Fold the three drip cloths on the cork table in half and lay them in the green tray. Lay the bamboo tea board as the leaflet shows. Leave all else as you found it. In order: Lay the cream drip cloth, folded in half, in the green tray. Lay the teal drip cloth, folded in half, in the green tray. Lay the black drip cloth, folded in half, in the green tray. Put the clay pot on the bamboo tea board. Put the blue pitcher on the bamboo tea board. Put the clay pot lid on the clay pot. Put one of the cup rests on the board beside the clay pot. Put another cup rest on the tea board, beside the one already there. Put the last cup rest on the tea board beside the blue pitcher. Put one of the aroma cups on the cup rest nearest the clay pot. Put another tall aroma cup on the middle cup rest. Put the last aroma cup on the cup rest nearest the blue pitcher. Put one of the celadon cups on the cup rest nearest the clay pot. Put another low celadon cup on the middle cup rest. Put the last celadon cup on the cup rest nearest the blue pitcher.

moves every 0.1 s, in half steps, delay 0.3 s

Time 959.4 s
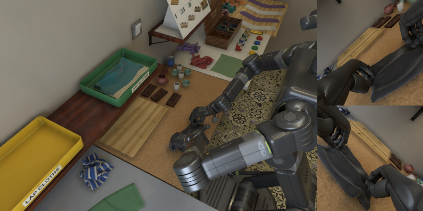C546 R555754461495600499406496533000t515552619i524552623m504555623r487551622l473554609e632686511 L528754424499600505575504434000t516452620i527445624m504444624r487448622l472446609e528665341

R503498500 L500500497i496518492r500501500
R503492500 L502492497t504477487m500509496l500501500
R503480500 L501482498i492515493
R500470500t504516491i496488495m500493498l500499500 L500472500i493515493
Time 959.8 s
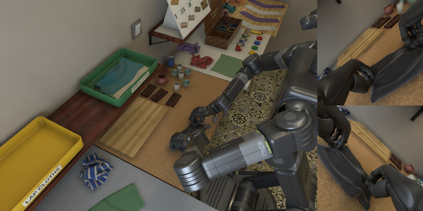C546 R555754461495600499406496533000t515552619i524552623m504555623r487551622l473554609e632686511 L528754424499600505575504434000t516452620i527446625m505444625r487448622l472446609e528665341

R500464500t504515491m500493497 L502464501r500501500
R499464502t500485507i498506503m500502502r500498500l500498500 L502462501t505478488
R498464503t501489507i499500502m500497501r500496500l500496500 L500466500i495517492m501511495l500501500
R494464505r500496500 L497466500e492478497
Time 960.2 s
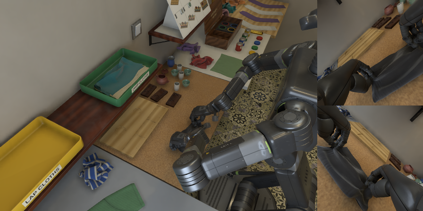C546 R555751461496600499406496533000t515556617i523550623m504554624r487551622l473553609e632685512 L528751424499600504575503434000t514450620i526447625m504443625r487449622l472447609e528664340

R491464506t502493505i499495500m501496501 L498466503t506478487e491476498
R491466506t502494502m501498499r500503500l500503500 L496466502
R494472505t501493501i499497499m501498499 L498474503
Rt501492501i500498500m500498499
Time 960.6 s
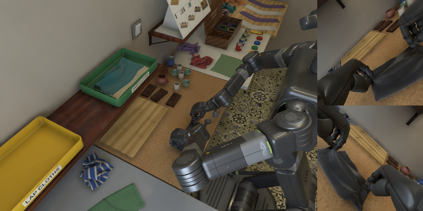C546 R554744462496600499406496533000t513553621i522553626m503553626r487548622l472550610e631683514 L528744424499600504575504434000t513450620i524446625m504442625r487450622l472448609e527660338

Rt501494501 L503496500
Rt500495501 L503498500
Ri500499500
Rt499493501i501500500m500501500r500501500l500501500
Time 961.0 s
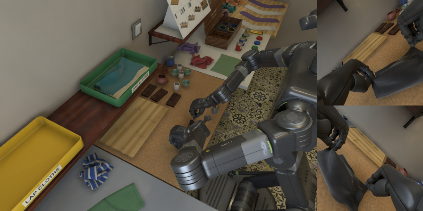C546 R553739463495600499406496533000t513551621i522551626m504552626r487551622l472552610e630681515 L527740425499600504575503434000t513450620i524446625m504442625r487450622l472448609e526657338

Rt499490502i501503501m500502500r500502500l500502500
R503500500t499483502i502511502m500509501r500508500l500507500
R504502498502502501500t498486503i502510503m499505501r500504500l500504500
R505504496t499487501i500510501m500508500r500508500l500505499
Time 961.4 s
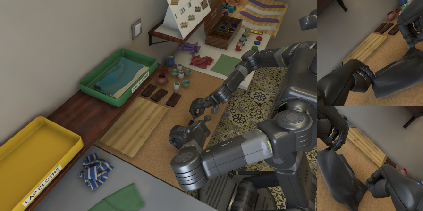C546 R553739463496600499406496533000t514549620i523551626m503551625r487551622l472553610e630681515 L528739425499600504575503434000t513450620i524446625m504442625r487450622l472448609e526657338

R505506496500502503500t501496501i499506501m500502500r500502500l500503500
R506506499t501493501i498506499m501507500r500507500l500507500
R507508498t501498501i498500498m501502500r500502500l500504500
R508512496502502501500t501494501i499507499m501507499r500507500l500508500
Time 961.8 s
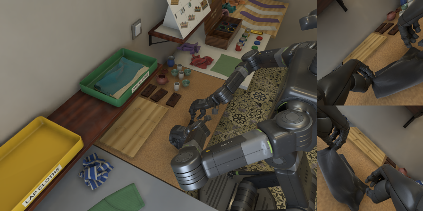C546 R553740462495600499406496534012t512533622i525562628m503559626r487559622l472559609e630682515 L528740425499600504575503434000t513450620i524446625m504442625r487450622l472448609e526657338

R508516493502504504500t501500501i499500499m500501500r500502500l500502500
R508522493502506504500t501495501i499505499m500506500r500506500l500507500
R506524495502506504500t501499500i499499499m500501500r500502500l500502500
R507526498500504503500t501495500i499505499m500506499r500506500l500506500
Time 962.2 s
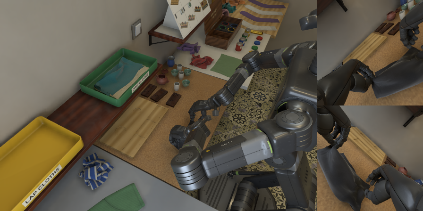C546 R554742462494600500406494535022t514528623i522567627m504565625r487564622l472566609e631683514 L528740425499600504575503434000t513450620i524446625m504442625r487450622l472448609e526657338

R504524498500502503500
R503526500
R501524498
R502522501
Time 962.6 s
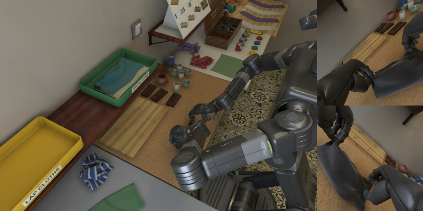C546 R555747461492600501408492538029t515525624i521569626m504569625r487569622l472571609e632687512 L528740425499600504575503434000t513450620i524446625m504442625r487450622l472448609e526657338

R503518500e498502496
R502514501
R500508500
R502508501
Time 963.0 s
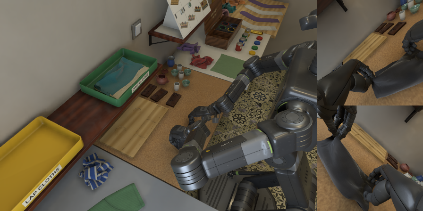C546 R555752461491600501408492538033t515523624i521571625m504571625r487572622l472573609e633689510 L528740425499600504575503434000t513450620i524446625m504442625r487450622l472448609e526657338

hold
Rt502499501
hold
hold
R504508501t502501501i500499500m500499500r500498500l500498500
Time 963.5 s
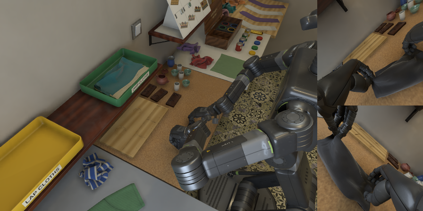C546 R555753461491600501408492538033t514523624i521571625m504571625r487572622l472573609e633688510 L528739425499600504575503434000t513450620i524446625m504442625r487450622l472448609e526657338

Rt502505499i500497499r500495500l500495500
R507510500t503519496i500490498m500496499r500495500
Rt504531490i500484496m501492498r500496500l501496500
R504508501t505533487i499484495m501491497
R503502500t503523490i499487496m500491498r500496500l500496500
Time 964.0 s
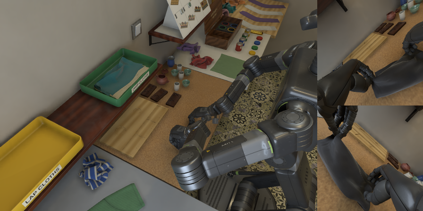C546 R555753461491600501408492538030t514524624i521569625m504571625r487568622l472570609e633688510 L528739425499600504575503434000t513450620i524446625m504442625r487450622l472448609e526657338

R506500499t502515493i499488496m500493499r500495500l500496500 L500498500
R507498500i500487496m500494499l500496500
R507500500t503516492i500485495m500493498r500496500l500496500
R507500498i500484495m500492498r500496500l500496500
